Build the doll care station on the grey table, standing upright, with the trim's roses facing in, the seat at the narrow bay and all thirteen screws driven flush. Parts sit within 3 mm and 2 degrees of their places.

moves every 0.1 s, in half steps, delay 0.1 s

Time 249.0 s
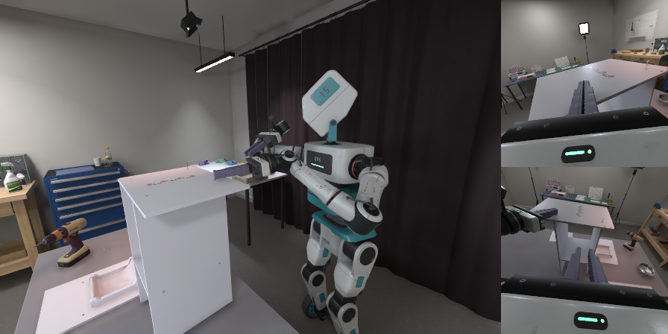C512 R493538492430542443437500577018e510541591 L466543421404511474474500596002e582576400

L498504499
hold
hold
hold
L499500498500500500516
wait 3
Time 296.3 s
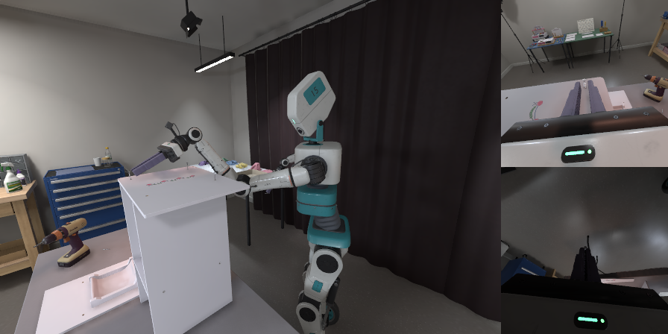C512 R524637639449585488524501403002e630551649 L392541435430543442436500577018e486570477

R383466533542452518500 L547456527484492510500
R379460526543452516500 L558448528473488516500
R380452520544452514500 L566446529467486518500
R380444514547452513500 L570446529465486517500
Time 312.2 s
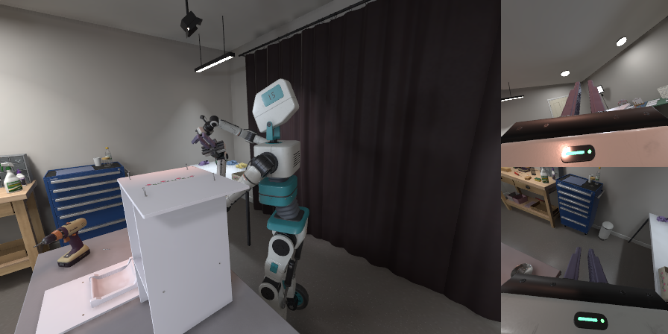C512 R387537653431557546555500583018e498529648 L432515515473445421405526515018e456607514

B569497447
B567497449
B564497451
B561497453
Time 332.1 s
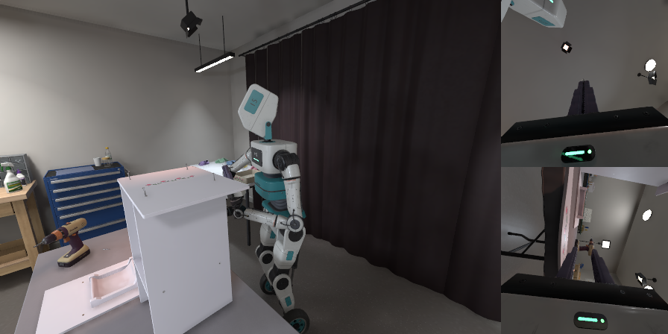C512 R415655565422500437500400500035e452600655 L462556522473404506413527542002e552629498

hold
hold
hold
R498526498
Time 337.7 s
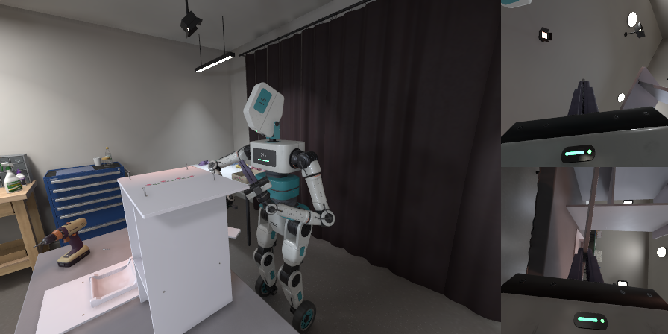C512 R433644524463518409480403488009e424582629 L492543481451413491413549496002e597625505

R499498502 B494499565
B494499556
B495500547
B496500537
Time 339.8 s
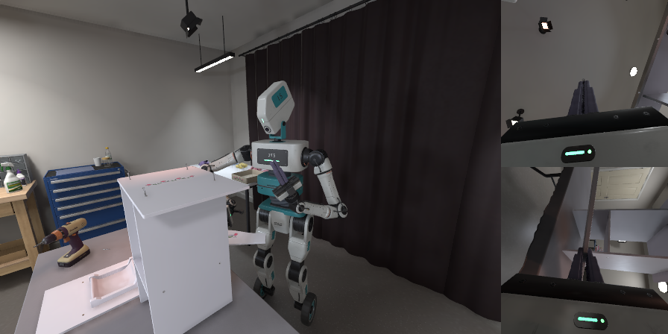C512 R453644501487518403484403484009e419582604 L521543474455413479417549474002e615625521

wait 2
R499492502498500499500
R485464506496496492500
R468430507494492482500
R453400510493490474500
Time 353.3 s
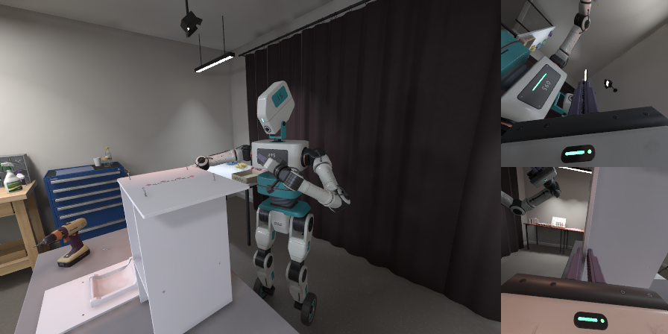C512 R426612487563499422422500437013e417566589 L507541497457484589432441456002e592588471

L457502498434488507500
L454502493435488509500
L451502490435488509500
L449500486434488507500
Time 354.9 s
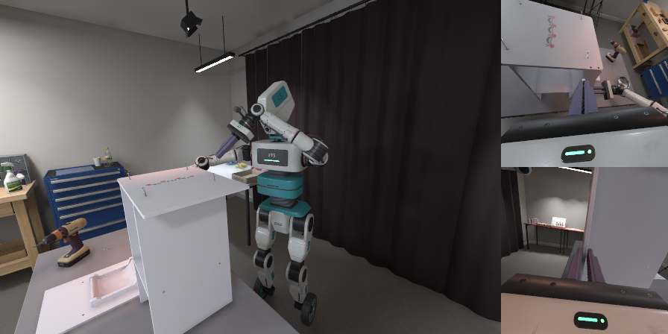C512 R426612487563499422422500437013e417566589 L456536475430565471441471575002e563530473

L444484464444490508500
L456486471458494507500
L470492480471496504500
L485496487483498504500
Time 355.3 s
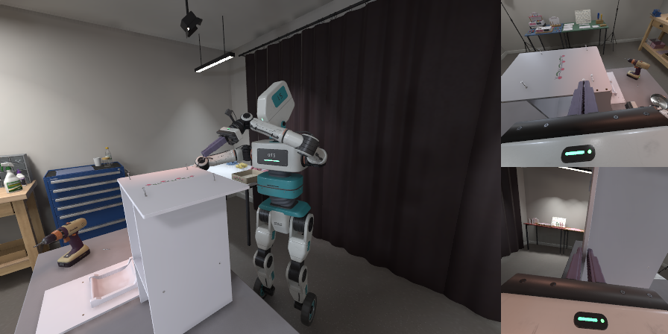C512 R426612487563499422422500437013e417566589 L446532469430547447438495578002e558527476

hold
L500500500500500500500
hold
hold
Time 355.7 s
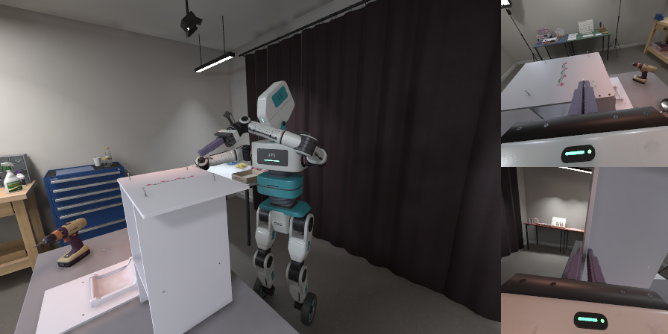C512 R426612487563499422422500437013e417566589 L444532467430542443437500578002e557527476

hold
hold
L487514513
L472526524
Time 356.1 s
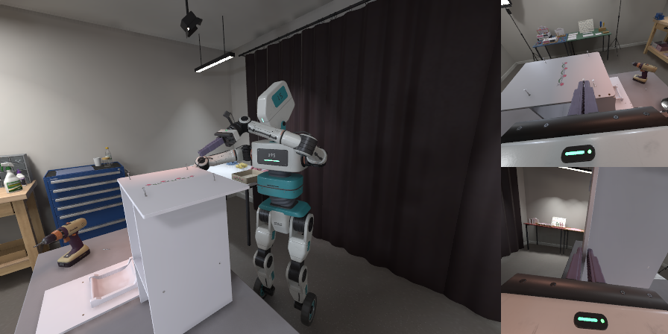C512 R426612487563499422422500437013e417566589 L443533468430542443437500578002e556527477

L467532527500498500500
L471530525
L483526517
L494524508
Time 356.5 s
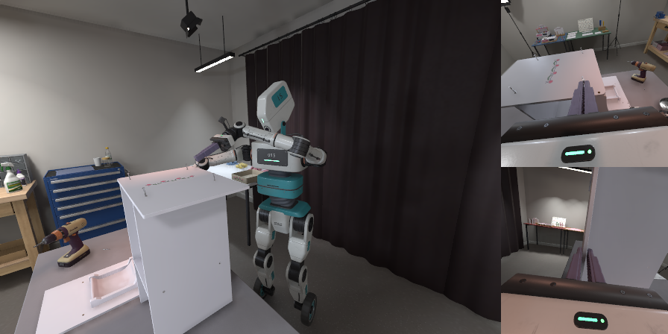C512 R426612487563499422422500437013e417566589 L437539473430542442436500577002e550530480

L499522502
L500518500
L500516500
L500514500
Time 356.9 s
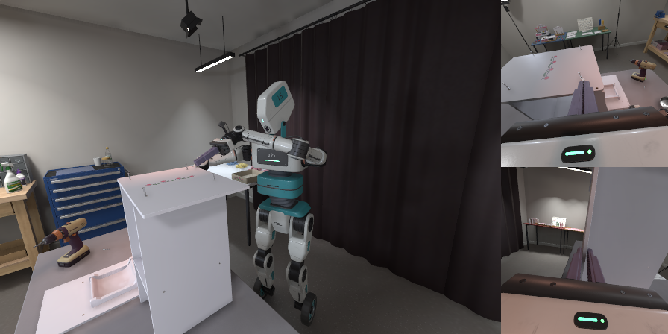C512 R426612487563499422422500437013e417566589 L437543474430542442436500577002e549532479

L500510500
L500506500501500498500
hold
hold
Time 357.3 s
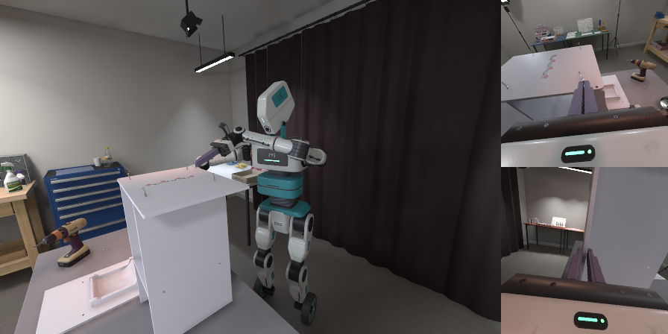C512 R426612487563499422422500437013e417566589 L437544474430542442436500577002e550532479

L500500500500500500500
hold
hold
hold
L498500499500500500516
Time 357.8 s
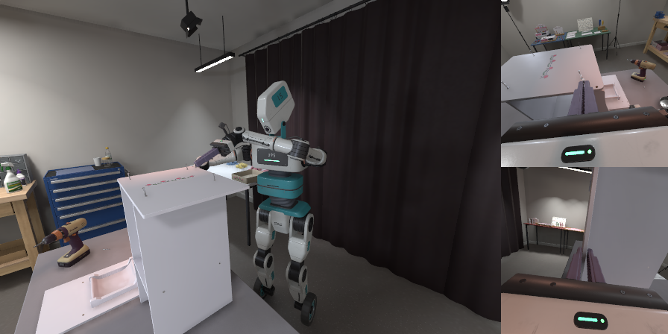C512 R426612487563499422422500437013e417566589 L437544474430542442436500577002e550532479

hold
L500500500
hold
hold
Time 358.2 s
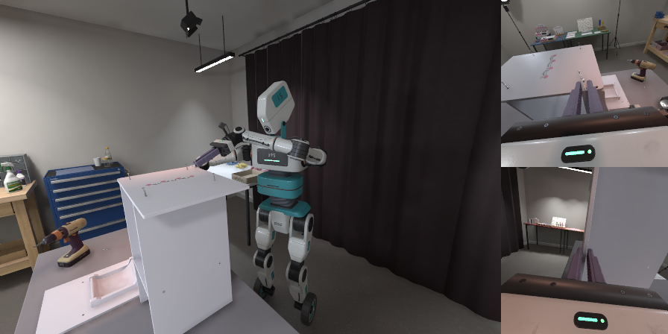C512 R426612487563499422422500437013e417566589 L437544474430542442436500577018e550532479

hold
hold
hold
hold
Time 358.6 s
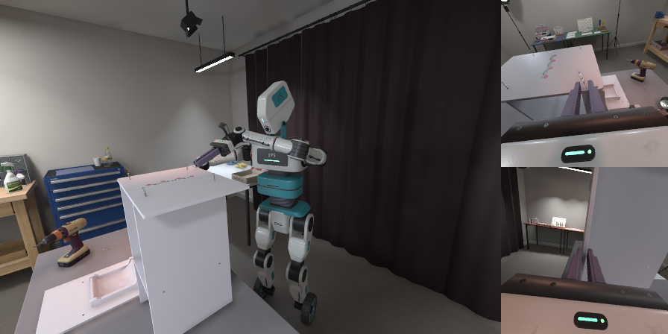C512 R426612487563499422422500437013e417566589 L437544474430542442436500577018e550532479

hold
R500500500500500500503
hold
R500500500500500500522
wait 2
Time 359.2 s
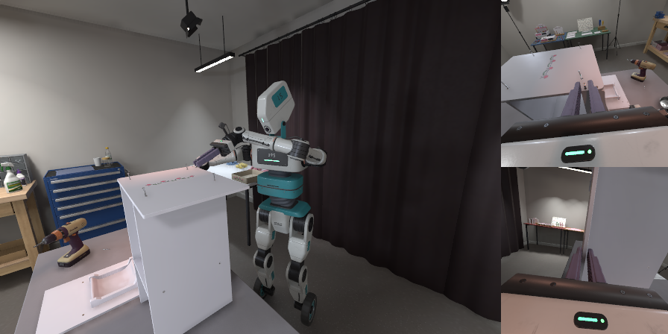C512 R426612487563499422422500437025e417566589 L437544474430542442436500577018e550532479

hold
hold
hold
hold
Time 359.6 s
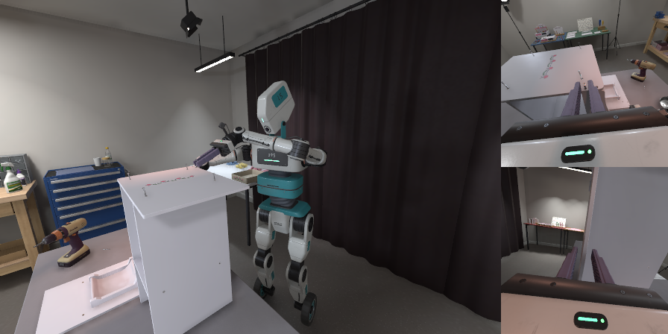C512 R426612487563499422422500437035e417566589 L437544474430542442436500577018e550532479

hold
R487500515 L512490510501500498500
R473500532 L527478520
R468500541 L546470523498500499500
R469498540500502500500 L562472516
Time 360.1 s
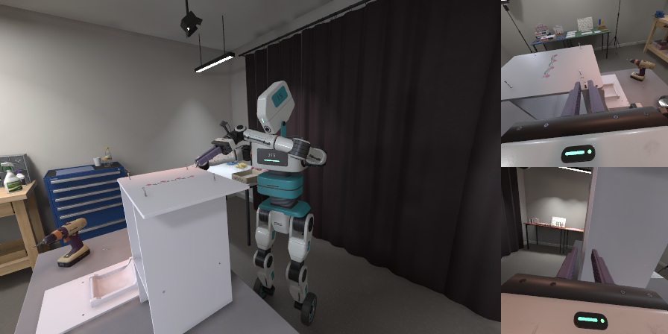C512 R423612491562499422422500438035e416566590 L440542476430543443436500577018e551531479

R467482540500508503500 L584484500498500496500
R462466539501518508500 L600494487498502493500
R454462537499534517500 L606496482496504489500
R452472535498548524500 L606496479493504486500
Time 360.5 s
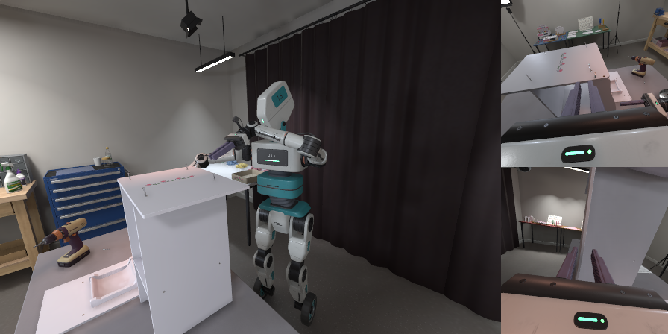C512 R414608500554502416416497446035e413558608 L460537476431544443438503578018e568528471

R452506535499554526500 L605494478491506479500
R452536535498554524500 L601490475488510474500
R453552534499550523500 L584486474486512470500
R457550532500544521500 L563486475486510470500e551478504
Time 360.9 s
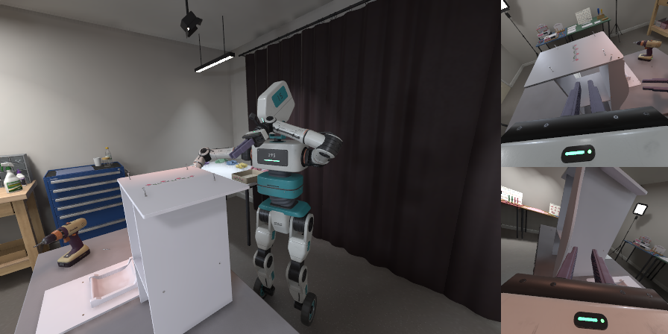C512 R405609507520507402404481479035e416557626 L480536472433548443443517580018e582528468

R465534526500534518500 L539486481488508474500
R475520521500526513500 L522488487491506479500
R487510510499514507500 L509494492496504489500
hold
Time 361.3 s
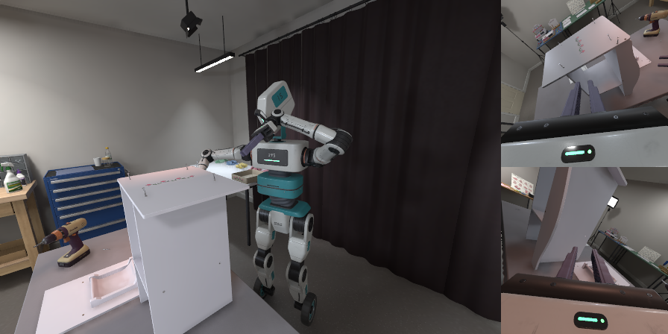C512 R397617513492507401405468505035e418561633 L490533468439555443454534582018e590524469

L500500500
R500498500500500500500
hold
hold
B506500498
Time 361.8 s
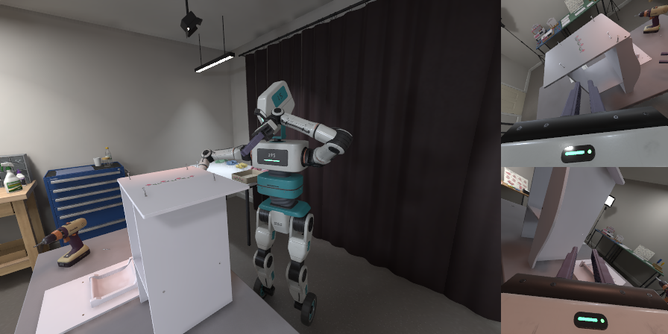C512 R397617513490507401406467507035e418561633 L490533468440556443455535582018e590524469

B516500494
B528500490
B539500487
B548499483
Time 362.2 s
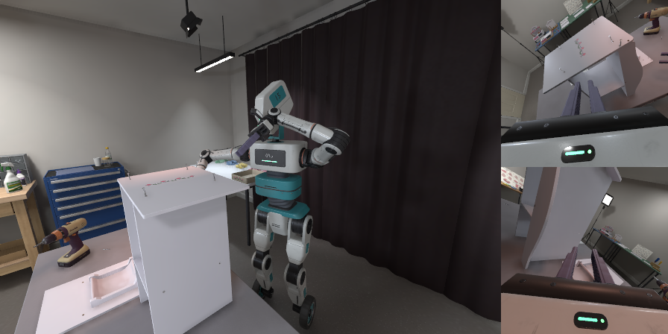C512 R389617508487507401406467510035e413561628 L481532460438555444457535583018e580524459

B555499480
B560499479
B564499478
R500502500 B565498477
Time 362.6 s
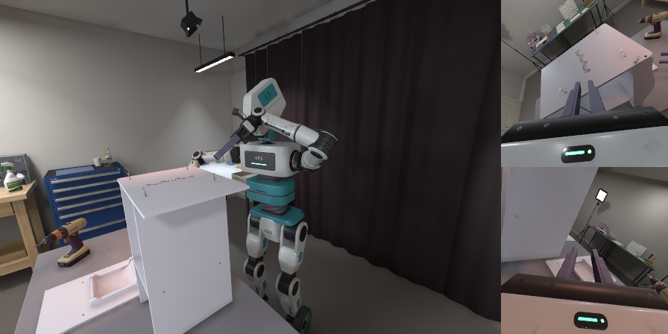C512 R369617497481507402407467516035e401561615 L458533444435556449462535586018e557524436

R499502502 B564498477
B561499478
B557499480
B550499482
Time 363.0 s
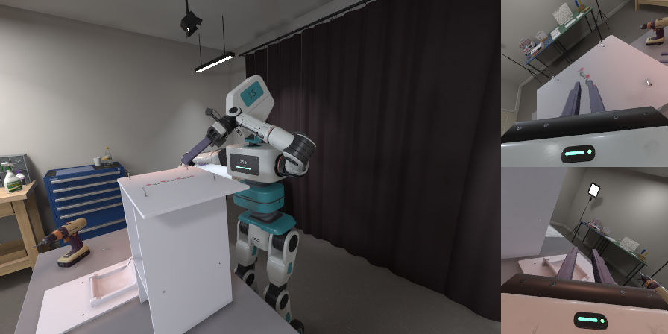C512 R350617489475507403408467521035e391561606 L435533429432556453468535588018e537524419

R501498498 B541499485
B531500489
B520500493
B509500497
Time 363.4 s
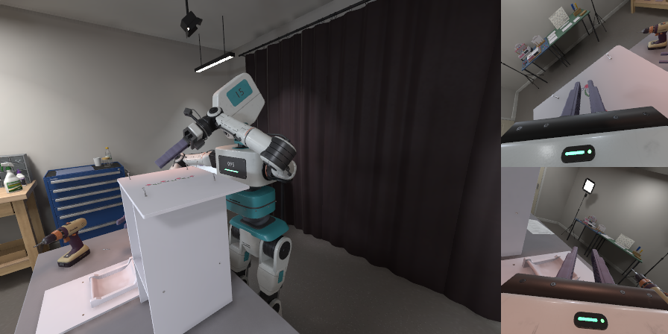C512 R336617483471507405409467525035e380561597 L418533420430556456471535589018e517524402

hold
hold
hold
hold
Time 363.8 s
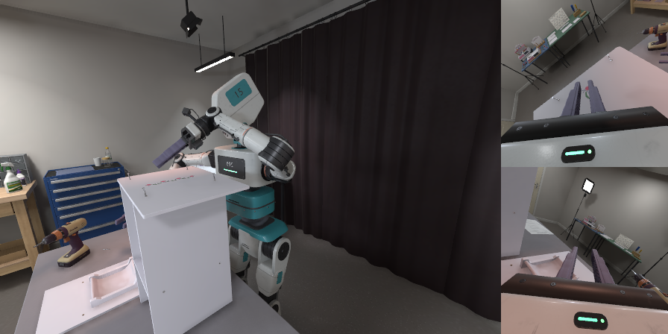C512 R336617483471507405409467525035e380561596 L419532420430556456471535589018e516524402

hold
hold
E499500
E487502
E460504
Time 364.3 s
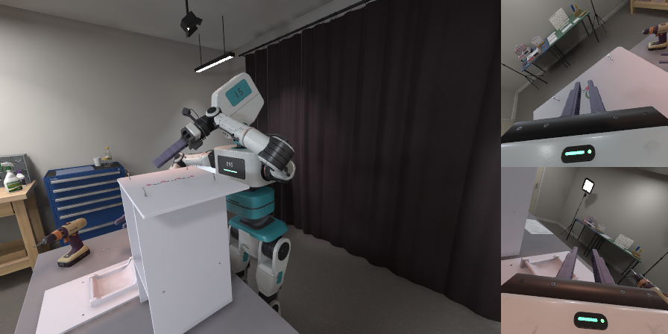C512 R336617483471507405409467525035e380561596 L418533420430556456471535589018e516524402

E427508
E396511
E378513
E375513
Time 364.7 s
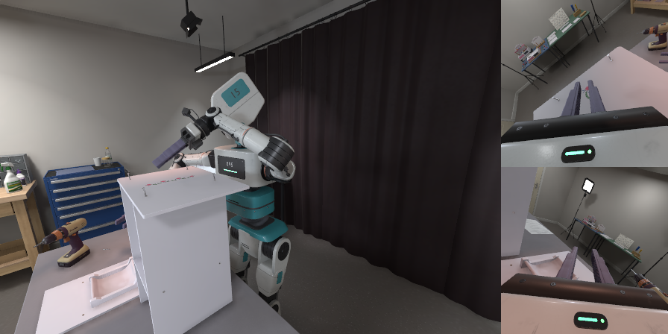C512 R336617483471507405409467525035e380561596 L418533420430556456471535589018e516524402

E388512
E416509
E451505
hold
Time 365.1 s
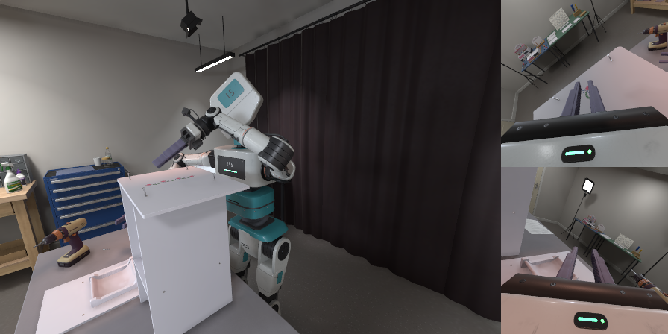C512 R336617483471507405409467525035e380561596 L418533420430556456471535589018e516524402

hold
hold
hold
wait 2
R472520510510506499489
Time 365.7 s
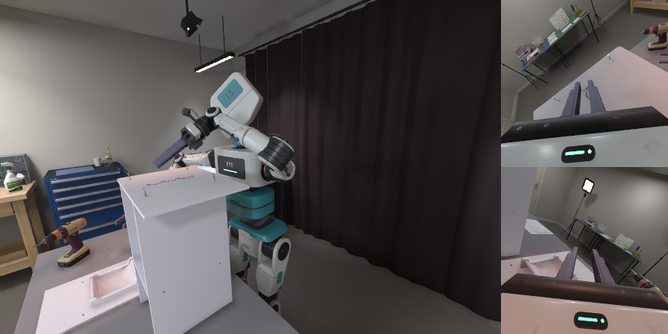C512 R336617483471507405409467525035e380561596 L418533420430556456471535589018e516524402

R443542520522514497500
R428554529530518496500
R426556536532518495500
R438544534526516495500
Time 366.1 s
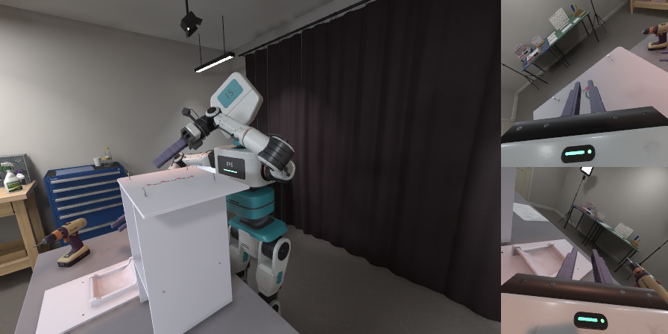C512 R325625486463521409411465528029e379561596 L418533420430556456471535589018e516524402

R456532526518514496500
R477518514509508497500
R491506505
hold
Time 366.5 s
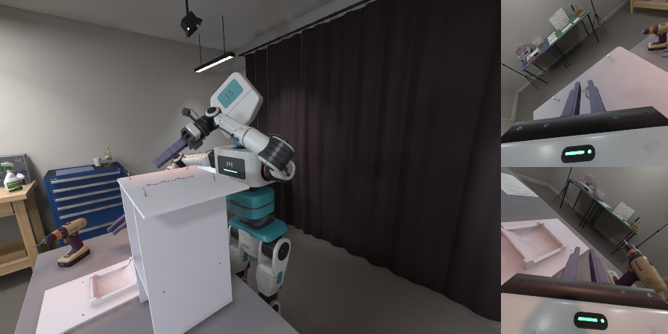C512 R315632492456534417412464531024e379561595 L418533420430556456471535589018e516524402

hold
R474522524513508495500
R446546552526518489500
R427562582535526484500
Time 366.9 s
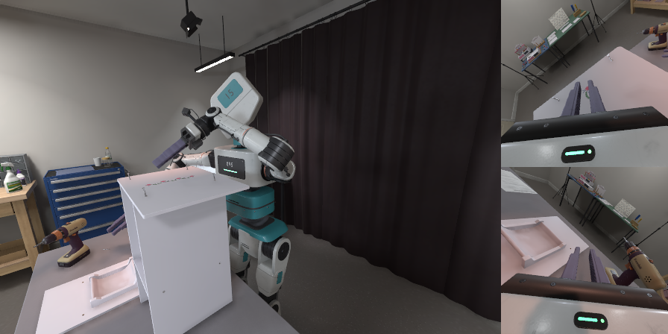C512 R311635496454541422413464533024e379560595 L419533420430556456471535589018e516524402

R420568606543532479500
R425564625546536474500
R438554640546540467500
R465546650544542462500
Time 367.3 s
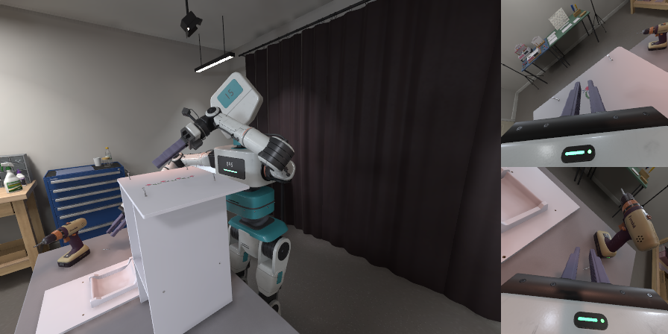C512 R295649520448570452416467543024e378560593 L418533420430556456471535589018e516524402

R493538652540542457500
R523526646536540450500
R548516632530538447500
R562504607523534450500
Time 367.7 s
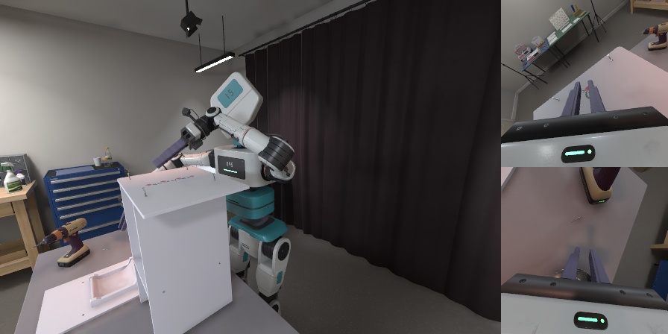C512 R296657552469594488422482560024e377559591 L418533420430556456471535589018e516524402

R569494584518530454500
R561490561512522460500
R548492541507516470500
R528496520505508484500
